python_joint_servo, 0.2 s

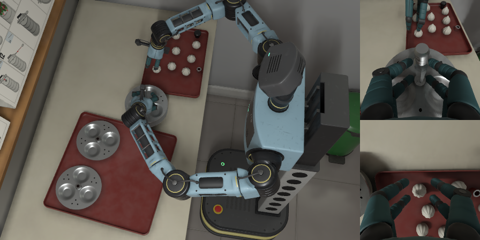R joints 80 63 -90 95 -102 73 -55, 529 -330 808, 19 0 -98, -1 -100 0, 39, tips 19 -27 131, 19 27 131, -19 27 131, -19 -27 131. L joints 71 12 -79 69 -74 54 -142, 518 -129 847, -5 -74 -67, -100 7 0, 26, tips 19 21 131, 19 -21 131, -19 -20 130, -19 19 130. Torso joints 609. Base. Camera 305 699 2390, 4 -44 -90, -99 -14 3
right.servo_j([1.399, 1.101, -1.568, 1.665, -1.772, 1.270, -0.968])
right.gripper.move(0.039)
right.move_thumb(0.019, -0.027, 0.131)
right.move_index(0.019, 0.027, 0.131)
right.move_middle(-0.019, 0.027, 0.131)
right.move_ring(-0.019, -0.027, 0.131)
left.servo_j([1.232, 0.217, -1.381, 1.198, -1.298, 0.943, -2.471])
left.gripper.move(0.026)
left.move_thumb(0.019, 0.021, 0.131)
left.move_index(0.019, -0.021, 0.131)
left.move_middle(-0.019, -0.020, 0.130)
left.move_ring(-0.019, 0.019, 0.130)
torso.move(0.609)
base.move(0.000, 0.000, 0.000)

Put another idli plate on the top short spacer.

right.servo_j([1.400, 1.100, -1.567, 1.663, -1.771, 1.271, -0.968])
right.move_thumb(0.019, -0.028, 0.131)
right.move_index(0.019, 0.028, 0.132)
left.servo_j([1.231, 0.217, -1.382, 1.196, -1.298, 0.945, -2.473])
left.gripper.move(0.028)
left.move_thumb(0.019, 0.022, 0.131)
left.move_index(0.019, -0.022, 0.131)
left.move_middle(-0.019, -0.025, 0.131)
left.move_ring(-0.019, 0.026, 0.131)
